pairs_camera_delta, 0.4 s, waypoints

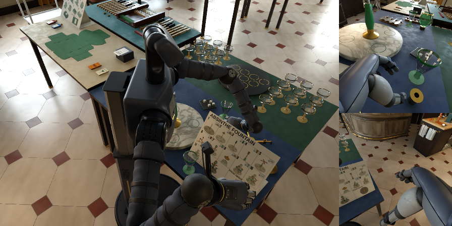R 175 222 738, 4 27 96, 99 10 -7, 96, tips 15 -12 123, 21 106 124, 4 106 125, -13 107 122, -28 104 102. L 389 48 1518, 15 4 99, 97 18 -16, 52, tips 15 -13 124, 24 -80 125, 6 -80 125, -10 -40 66, -21 -39 60. Base. Camera 1193, 2 -72 -70

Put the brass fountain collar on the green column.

R: position x=+0 y=+0 z=+0 thumb thumb_x=+0 thumb_y=+0 thumb_z=+0 index index_x=+0 index_y=+0 index_z=+0 middle middle_x=+0 middle_y=+0 middle_z=+0 ring ring_x=+0 ring_y=+0 ring_z=+0 little little_x=+0 little_y=+0 little_z=+0 | L: position x=+25 y=+11 z=+46 rotation rx=+0.3 ry=+13.0 rz=+11.7 grip=+1 thumb thumb_x=+0 thumb_y=+1 thumb_z=+0 index index_x=+0 index_y=+0 index_z=+0 middle middle_x=+0 middle_y=+1 middle_z=+0 ring ring_x=+0 ring_y=+0 ring_z=+0 little little_x=-1 little_y=+0 little_z=-1 | base forward=+0 left=+0 turn_left=+0.0
